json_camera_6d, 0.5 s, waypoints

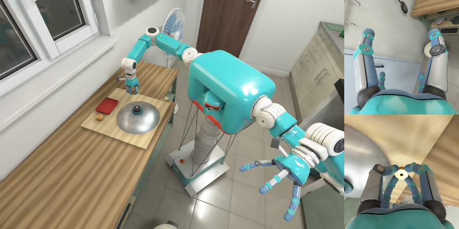R -266 -155 1150, -5 67 74, 68 -52 51, 22, tips 0 -17 123, 17 0 122, 0 18 122, -18 0 122. L 250 208 458, -73 67 7, -52 -63 58, 126, tips 0 73 123, 73 0 123, 0 -73 123, -73 0 123. Base. Camera 847, 6 -66 -75
{"right": {"position": [-0.266, -0.155, 1.150], "rotation": [-0.730, -0.533, 0.427, 0.681, -0.520, 0.515], "gripper": 0.022, "thumb": [0.000, -0.017, 0.123], "index": [0.017, 0.000, 0.122], "middle": [0.000, 0.018, 0.122], "ring": [-0.018, 0.000, 0.122]}, "left": {"position": [0.250, 0.208, 0.458], "rotation": [-0.438, -0.391, -0.810, -0.518, -0.626, 0.582], "gripper": 0.126, "thumb": [0.000, 0.073, 0.123], "index": [0.073, 0.000, 0.123], "middle": [0.000, -0.073, 0.123], "ring": [-0.073, 0.000, 0.123]}, "base": [0.000, 0.000, 0.000]}

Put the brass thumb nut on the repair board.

{"right": {"position": [-0.273, -0.133, 1.194], "rotation": [-0.721, -0.542, 0.432, 0.691, -0.512, 0.510], "gripper": 0.007, "thumb": [0.000, -0.013, 0.121], "index": [0.012, 0.000, 0.120], "middle": [0.000, 0.013, 0.120], "ring": [-0.013, 0.000, 0.120]}, "left": {"position": [0.250, 0.209, 0.458], "rotation": [-0.437, -0.391, -0.810, -0.518, -0.626, 0.582], "gripper": 0.126, "thumb": [0.000, 0.073, 0.123], "index": [0.073, 0.000, 0.123], "middle": [0.000, -0.073, 0.123], "ring": [-0.073, 0.000, 0.123]}, "base": [0.000, 0.000, 0.000]}
